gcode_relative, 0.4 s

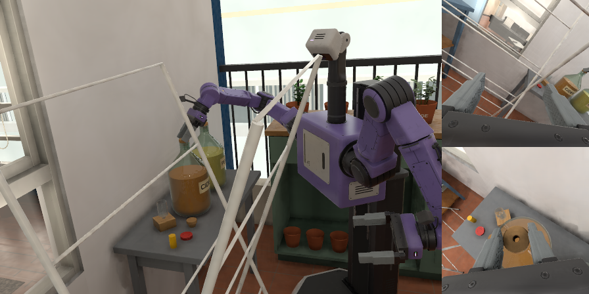R 542 -343 324, 64 14 -76, 22 -98 0, 41. L 245 471 254, 89 -44 -12, -37 -84 39, 94. Base. Camera 713 1194 780, -20 -93 -32, -97 23 -9

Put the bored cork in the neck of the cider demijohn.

T1 G91 G1 X-1.8 Y1.2 Z4.8 A-0.2 B0.0 C0.1 S50.8
